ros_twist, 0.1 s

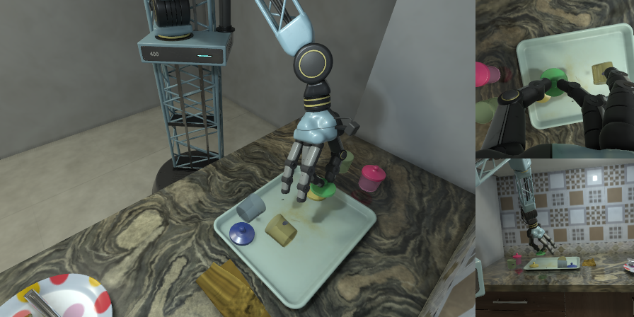R 716 547 120, 34 23 -91, 55 -83 0, 9, tips 0 -18 175, 30 99 174, 0 14 177, -30 99 174. Camera 1193 360 572, -76 -6 -65, -8 100 1

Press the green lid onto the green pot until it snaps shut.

twist: {linear: {x: -0.213, y: 0.087, z: 0.006}, angular: {x: 0.03, y: 0.00, z: -0.24}}
gripper: {position: 0.000}
thumb: {thumb_x: 0.000, thumb_y: 0.000, thumb_z: 0.000}
index: {index_x: 0.000, index_y: 0.000, index_z: 0.000}
middle: {middle_x: 0.000, middle_y: 0.000, middle_z: 0.000}
ring: {ring_x: 0.000, ring_y: 0.000, ring_z: 0.000}
